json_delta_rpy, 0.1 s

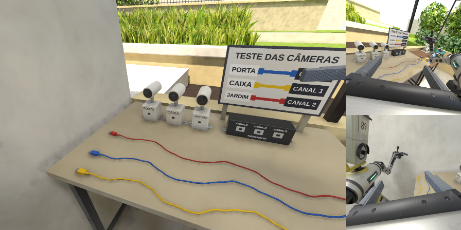R 338 -206 371, -5 100 -7, 100 5 4, 110. L 302 332 332, 52 -85 -7, -86 -52 2, 110. Base. Camera 131 7 442, 86 6 -50, 8 -100 0

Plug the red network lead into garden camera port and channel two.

{"base": {"forward": 23.1, "left": -0.4, "turn_left": -1.6}}
